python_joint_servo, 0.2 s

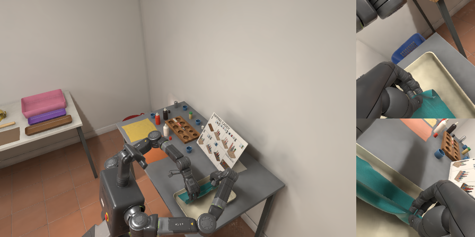R joints 100 32 -69 65 110 -84 -55, 615 -135 69, 0 2 -100, 1 100 2, 0, tips 15 43 122, 21 58 125, 4 57 125, -12 52 122, -28 54 109. L joints 113 12 -89 97 103 -54 -7, 432 -135 68, 0 -2 -100, 1 100 -2, 0, tips 16 -45 122, 21 -58 125, 4 -58 124, -12 -54 122, -27 -56 109. Torso joints 136. Base. Camera -30 -863 1281, 39 72 -58, 87 -49 -2
right.servo_j([1.743, 0.551, -1.208, 1.141, 1.925, -1.466, -0.965])
right.gripper.move(0.000)
right.move_thumb(0.015, 0.043, 0.122)
right.move_index(0.021, 0.058, 0.125)
right.move_middle(0.004, 0.057, 0.125)
right.move_ring(-0.012, 0.052, 0.122)
right.move_little(-0.028, 0.054, 0.109)
left.servo_j([1.967, 0.217, -1.555, 1.695, 1.799, -0.936, -0.119])
left.gripper.move(0.000)
left.move_thumb(0.016, -0.045, 0.122)
left.move_index(0.021, -0.058, 0.125)
left.move_middle(0.004, -0.058, 0.124)
left.move_ring(-0.012, -0.054, 0.122)
left.move_little(-0.027, -0.056, 0.109)
torso.move(0.136)
base.move(0.000, 0.000, 0.000)

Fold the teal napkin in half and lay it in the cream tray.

right.servo_j([1.728, 0.567, -1.205, 1.142, 1.923, -1.466, -0.986])
right.move_thumb(0.017, 0.052, 0.119)
right.move_index(0.020, 0.050, 0.122)
right.move_middle(0.004, 0.053, 0.123)
right.move_ring(-0.012, 0.053, 0.122)
left.servo_j([1.956, 0.190, -1.565, 1.676, 1.783, -0.923, -0.111])
left.move_thumb(0.017, -0.054, 0.118)
left.move_index(0.021, -0.049, 0.122)
left.move_middle(0.004, -0.055, 0.123)
left.move_ring(-0.012, -0.053, 0.122)
